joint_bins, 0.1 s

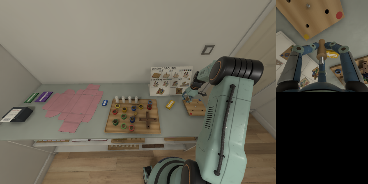R joints 31 46 85 3 46 -145, 491 -300 111, 0 -1 -100, -38 93 0, 18, tips 0 -17 146, 14 8 146, -15 8 146. Torso joints 315. Base. Head -8 48. Camera 47 199 766, 67 -9 -74, -13 -99 0

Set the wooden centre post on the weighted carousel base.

135 132 120 129 132 116 5 128 128 128 129 128 128 128 128 128 128 128 128 128 128 128
